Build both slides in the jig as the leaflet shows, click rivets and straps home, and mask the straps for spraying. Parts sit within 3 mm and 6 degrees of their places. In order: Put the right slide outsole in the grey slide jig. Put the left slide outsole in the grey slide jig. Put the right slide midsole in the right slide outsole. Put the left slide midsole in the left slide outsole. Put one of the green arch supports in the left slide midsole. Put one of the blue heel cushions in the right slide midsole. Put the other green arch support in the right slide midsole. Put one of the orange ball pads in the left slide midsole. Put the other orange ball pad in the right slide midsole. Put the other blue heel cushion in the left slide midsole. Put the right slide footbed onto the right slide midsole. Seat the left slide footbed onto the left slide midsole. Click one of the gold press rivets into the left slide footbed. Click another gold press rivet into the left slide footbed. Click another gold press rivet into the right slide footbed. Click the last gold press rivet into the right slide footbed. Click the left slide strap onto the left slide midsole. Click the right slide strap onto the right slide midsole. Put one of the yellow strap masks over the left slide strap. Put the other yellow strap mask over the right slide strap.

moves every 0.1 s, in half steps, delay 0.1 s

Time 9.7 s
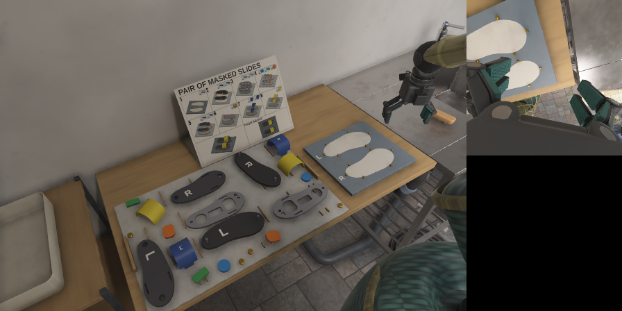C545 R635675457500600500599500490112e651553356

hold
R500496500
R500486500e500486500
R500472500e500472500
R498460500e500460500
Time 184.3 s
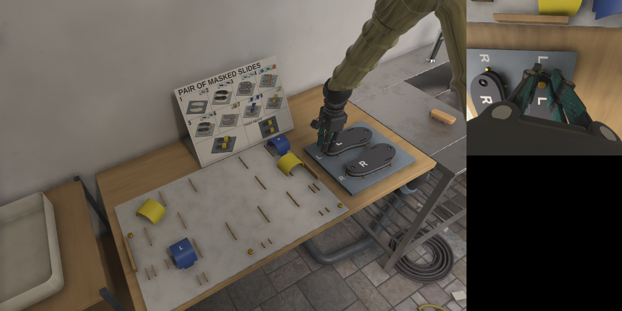C545 R572695453500600500476500597016e587536388

R500510500
R500516500
R500516498
R500514498
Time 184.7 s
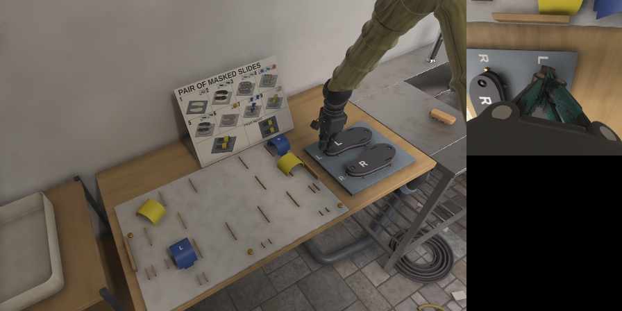C545 R572696453500600500476500597000e587536389

R500514500
hold
hold
R498492498
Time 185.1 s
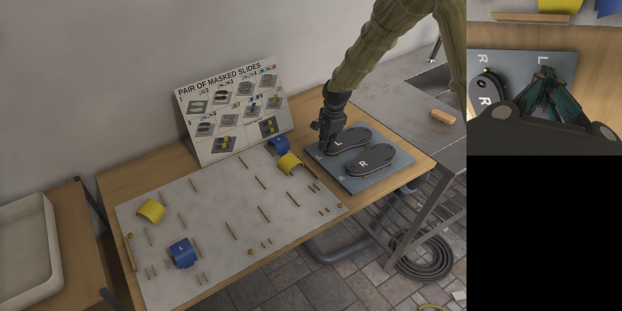C545 R572696453501600500476500597000e586537389

R495468493
R482452475e492464460
R463450450500500500528e475460450
R439468420e458464445
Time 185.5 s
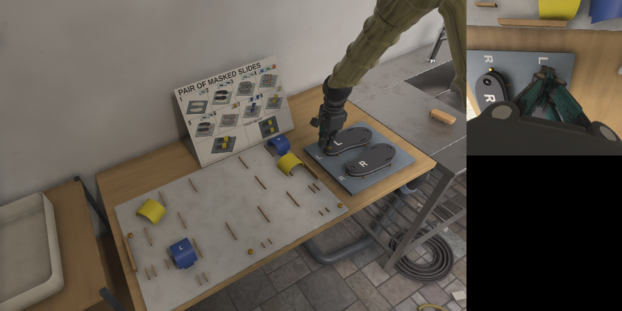C545 R570691451500600500476500597000e586533385

R422484399e446472445
R417496392500502500500e439480446
R419504397498504500500
R420508401
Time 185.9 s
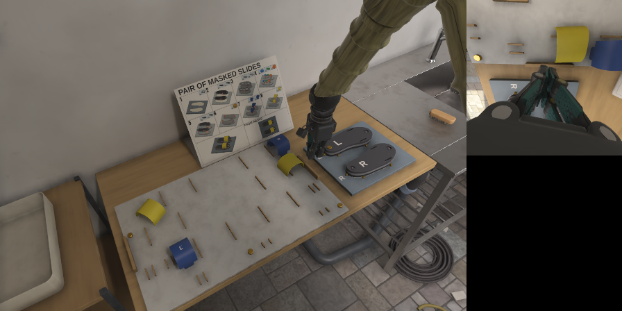C545 R555687431500600501477499597010e575526372

R418508399498504502500
R417504394
R419502393e439492436
R419504395500502500500e436496432
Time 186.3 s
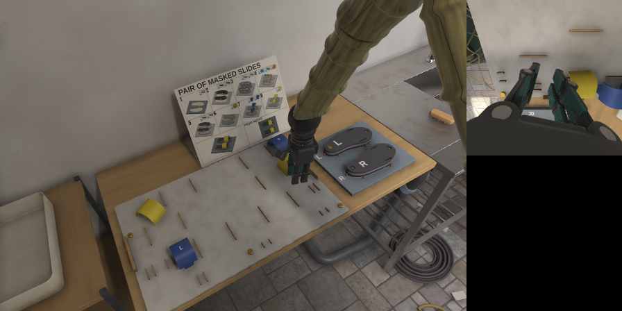C545 R538688410500600500480500598028e562523360

R417506396498504500500e442498430
R417506396498504502500e446500431
R417504394
R417504394500504502500
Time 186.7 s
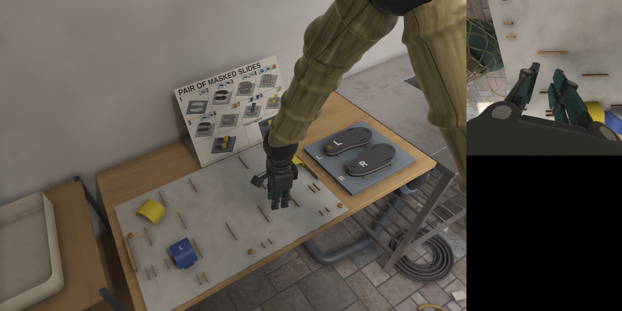C545 R518690384501600500482500598028e544523339

R418506399
R423508405498502502500
R434512417
R452522442e465518466
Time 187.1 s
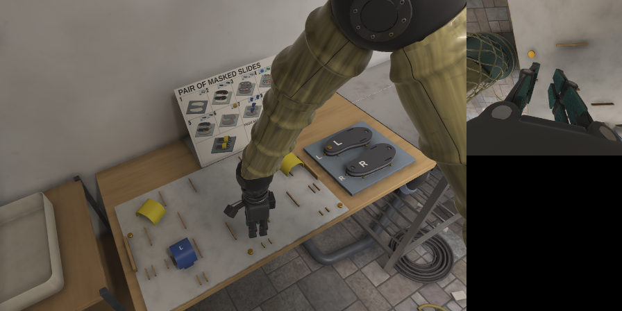C545 R503691365501600501484499599028e537524326

R473532467e469522491
R488528488e482518513
R496520499e491512519
R498512500e496506516
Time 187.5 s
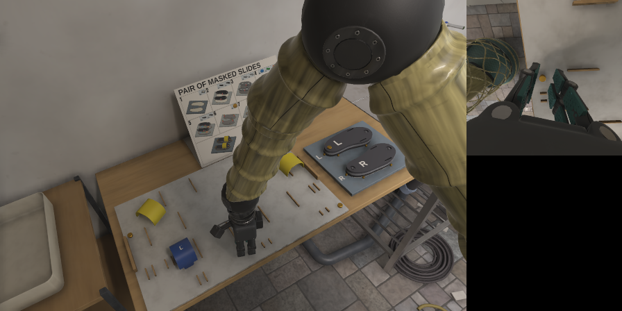C545 R496697357501600500484500599028e530528322

R500508498
R500504500
R500504500
hold
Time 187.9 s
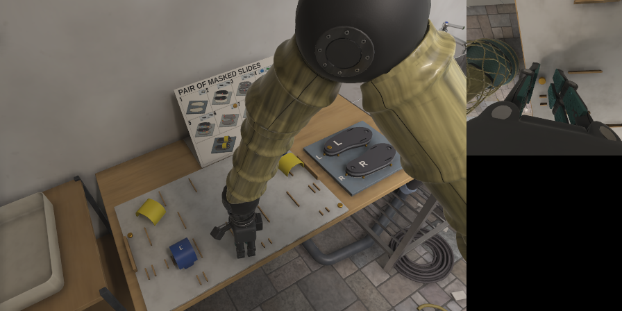C545 R496699357500600500484500599028e529529324

hold
hold
R500512500
R500522498
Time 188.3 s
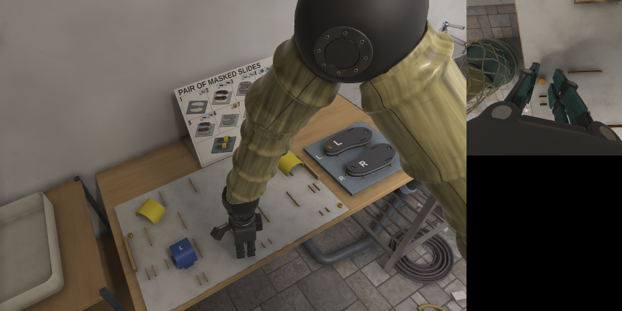C545 R496700357500600500484500599028e528530325

R500524498
R500518500
R502510500
R500504500500500500483
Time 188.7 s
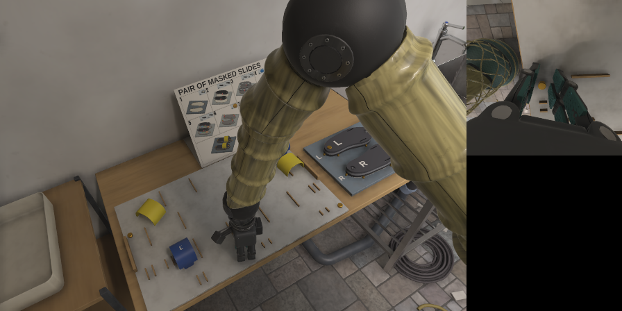C545 R496704357500600500484500599028e526533327

hold
hold
hold
R502496500
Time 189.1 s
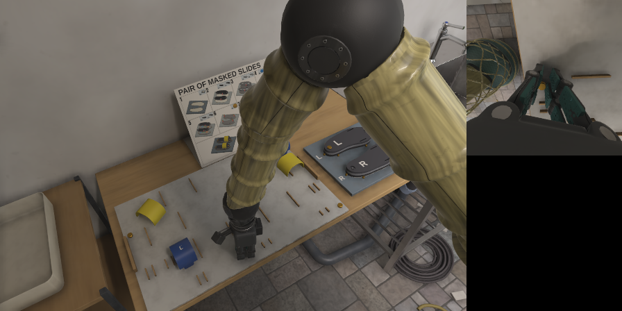C545 R496704357500600499484501599015e526533328

R502478502
R507458507
R525450522
R546454543
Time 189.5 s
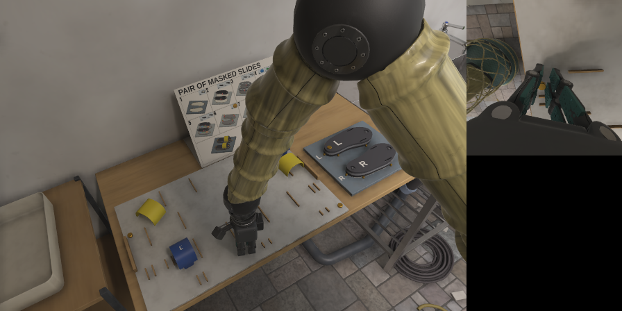C545 R498697359500600500484500599015e531528326

R568470569
R584484586
R591490591500498498500e552488569
R591492591e551492564
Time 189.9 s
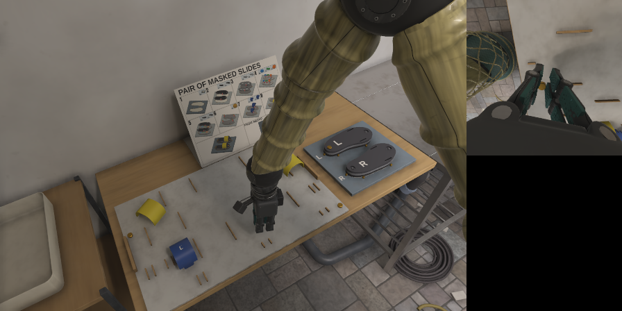C545 R513692373499600499484501599015e541524336

R591492593502498498500e557494565
R593492593e559496564
R593494593502498498500e560498560
R591492593e562500558
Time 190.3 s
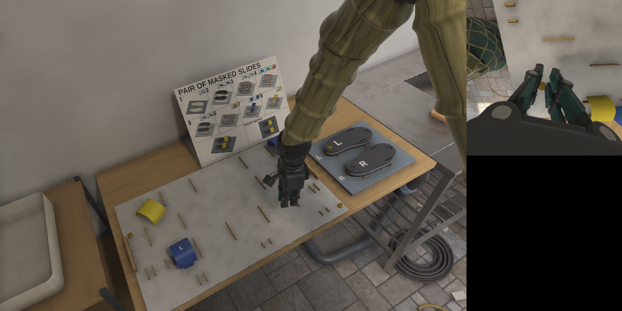C545 R535691396500600499482501598015e559522355

R591492593502498498500e563502554
R591492593e563504552
R593492595500498498500e563506550
R593492595500496498500e563510548
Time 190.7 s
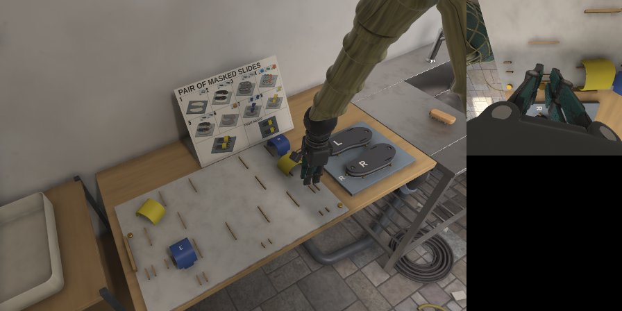C545 R552689413500600499481501598015e570522364

R591492595e564510544
R589492592502498498500e562512542
R591490593e562514542
R591492593502498500500e561518540
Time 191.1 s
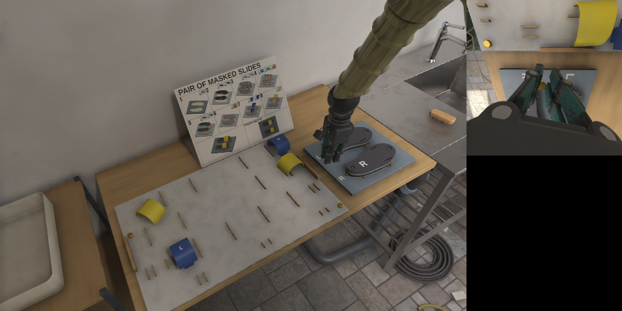C545 R575687436500600499479501598015e590525377

R591492595e561520540
R591492593502498498500e559524537
R591490593e559526537
R589490591502498498500e557530537
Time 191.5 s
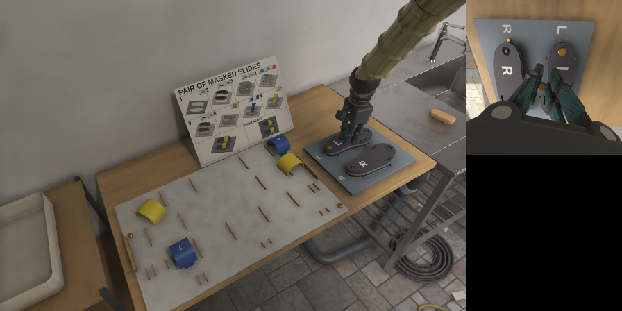C545 R592686454500600499477501597015e600529384

R582494583e545530535
R568502571e515532533
R545516549e499530530
R524526526e500528526
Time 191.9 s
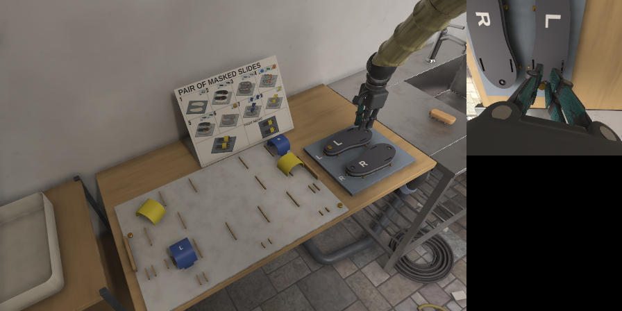C545 R609686471500600499477501597015e610535391

R511522508
R502512498
R497506495
R497504493
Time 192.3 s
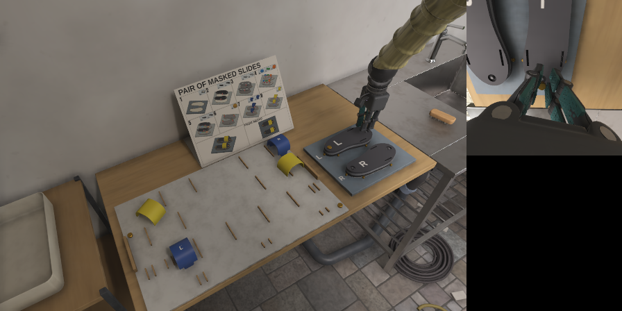C545 R611691473500600500477500597015e610539395

R497502493
R499502496
hold
hold
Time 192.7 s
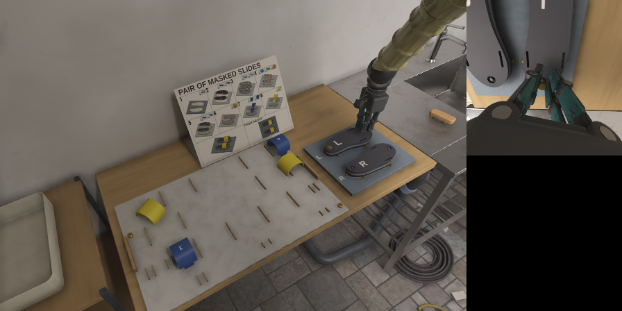C545 R611692473500600500477500597015e610539395

hold
R500502500
hold
R502504502
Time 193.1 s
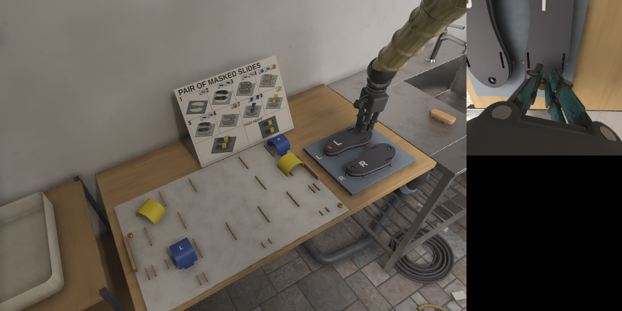C545 R610692472500600500477500597015e610540396

hold
hold
hold
hold
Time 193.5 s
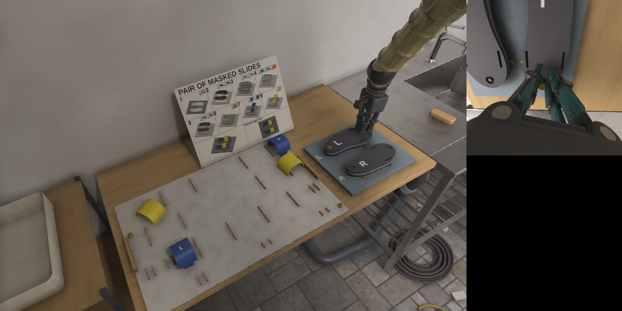C545 R611693473500600500477500597015e610541397

R497494493
R497492491
hold
hold
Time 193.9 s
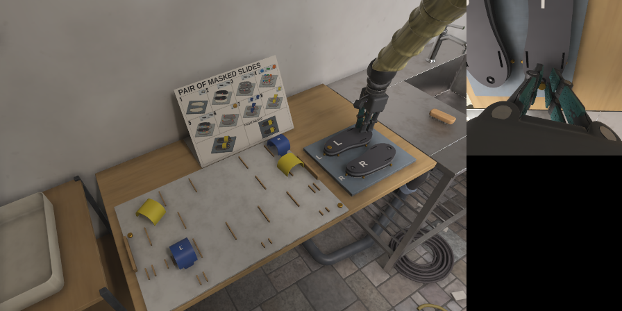C545 R611692473500600500477500597015e610539395

hold
hold
hold
hold
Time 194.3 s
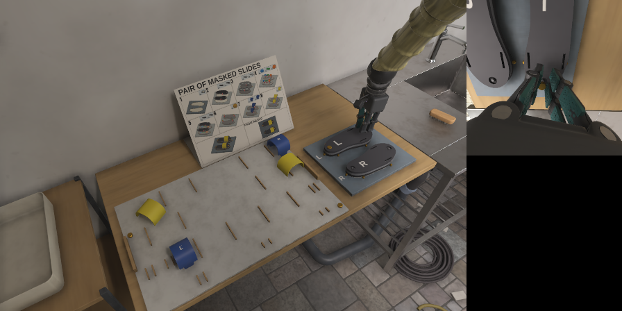C545 R610692472500600500477500597015e610540396

hold
hold
hold
R498504500
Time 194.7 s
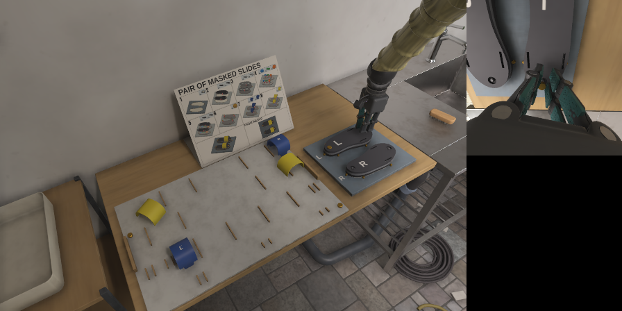C545 R611692473500600500477500597015e610541396

R496508499
R496506497
R498502498
hold
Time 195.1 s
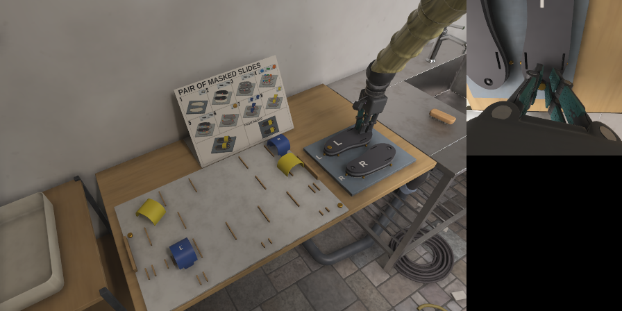C545 R610694473500600500477500597015e610541397

hold
hold
hold
hold
hold
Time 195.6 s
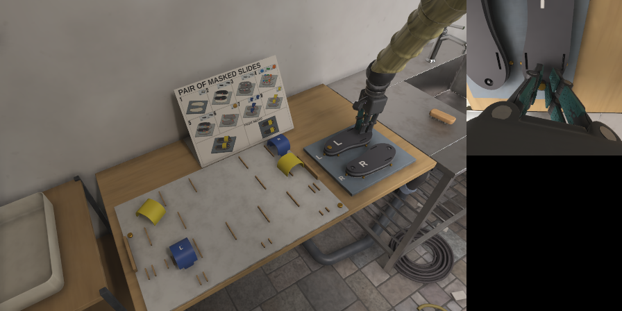C545 R610694473500600500477500597015e610541397

hold
hold
R502502500
R502504502
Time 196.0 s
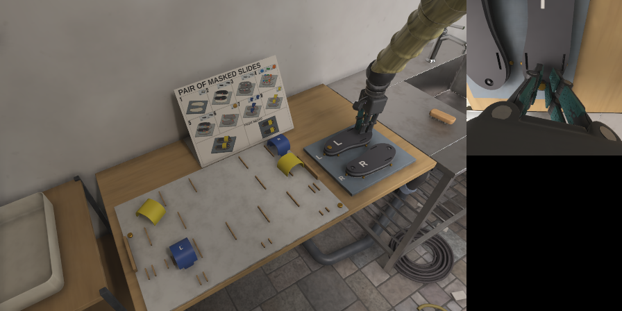C545 R610694473500600500477500597015e610542397

hold
hold
hold
hold
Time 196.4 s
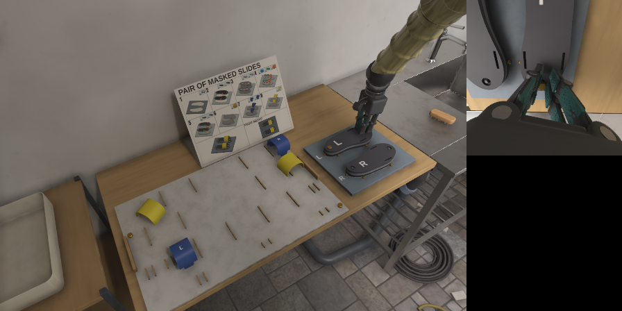C545 R611695473500600500477500597015e610542398

hold
hold
hold
hold
hold
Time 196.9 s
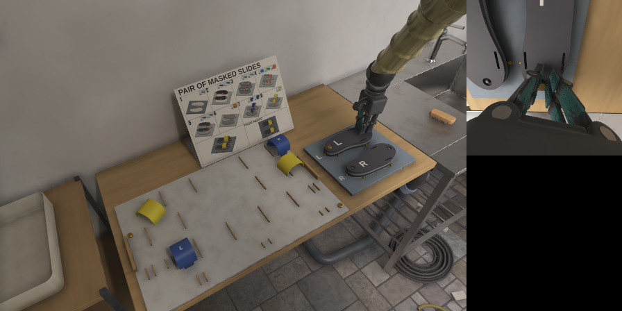C545 R611694473500600500477500597015e610542398

R498500498
R499500496
R499502496
R499504496
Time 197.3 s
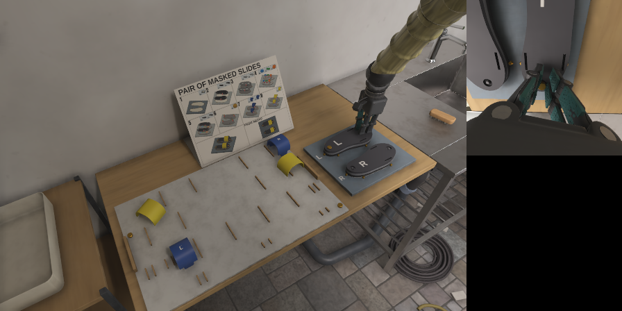C545 R610695473500600500477500597015e610542398

R500504498
R500502498
R500500498
R498500498500500500510
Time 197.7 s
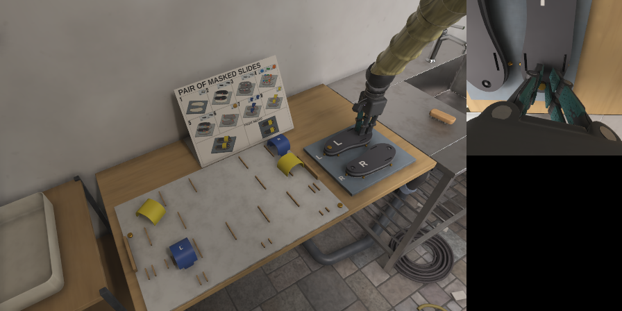C545 R610696473500600500477500597015e610543398

R498500498500500500506
hold
hold
hold
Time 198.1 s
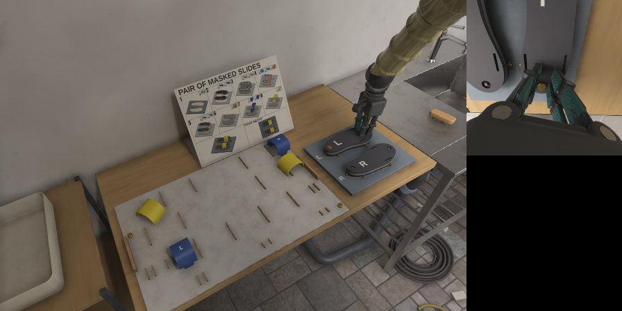C545 R610696473500600500477500597021e610543398

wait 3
R498496498
hold
hold
R501498496
hold
